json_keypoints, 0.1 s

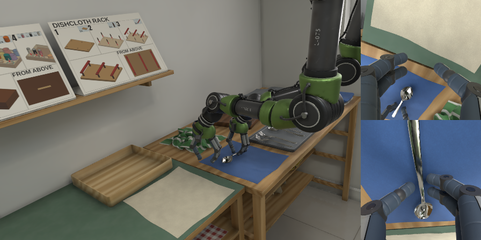R 518 -18 24, 0 20 -98, -100 0 0, 17, tips 0 -18 145, 12 17 146, -12 17 147. L 495 211 104, 0 0 -100, 94 34 0, 39, tips 0 29 145, 12 -28 147, -12 -28 147. Base. Camera -179 923 635, 70 -62 -35, -69 -71 -12
{"right": {"points": [517.9, -41.8, 141.9, 536.6, -17.5, 24.4, 499.3, -17.6, 24.4], "thumb": [0.0, -17.6, 145.2], "index": [11.5, 16.8, 146.2], "middle": [-11.5, 16.8, 146.7]}, "left": {"points": [495.1, 210.4, 224.0, 523.3, 220.7, 104.0, 467.5, 200.4, 103.9], "thumb": [0.0, 28.6, 145.4], "index": [11.5, -28.0, 146.7], "middle": [-11.5, -28.0, 146.7]}, "base": [0.0, 0.0, 0.000]}

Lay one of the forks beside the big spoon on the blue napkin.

{"right": {"points": [517.4, -44.0, 158.2, 536.1, -19.8, 40.7, 498.9, -19.6, 40.7], "thumb": [0.0, -17.4, 145.2], "index": [11.5, 17.0, 146.1], "middle": [-11.5, 17.0, 146.0]}, "left": {"points": [495.1, 210.3, 224.0, 523.4, 220.7, 104.1, 467.4, 200.2, 103.9], "thumb": [0.0, 28.6, 145.3], "index": [11.5, -27.7, 146.2], "middle": [-11.5, -27.7, 146.2]}, "base": [0.0, 0.1, 0.000]}
